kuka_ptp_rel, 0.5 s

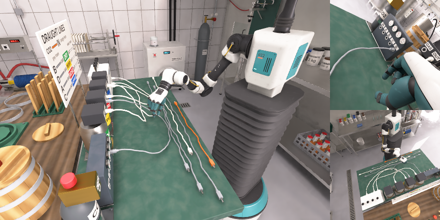R joints 12 24 118 34 -73 -11, 519 -272 929, 28 3 -96, 88 39 27, 16, tips 15 25 124, 15 68 125, 6 43 74, -10 40 66, -21 39 59. Torso joints 344. Base. Camera 911 340 1444, -49 -67 -56, -80 60 -1

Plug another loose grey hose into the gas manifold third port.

PTP_REL {A1 -0.19, A2 0.71, A3 -0.24, A4 0.66, A5 0.61, A6 0.20}
GRIP(15.2)
SET_base({forward 44.5, left 142.2, turn_left -0.38})
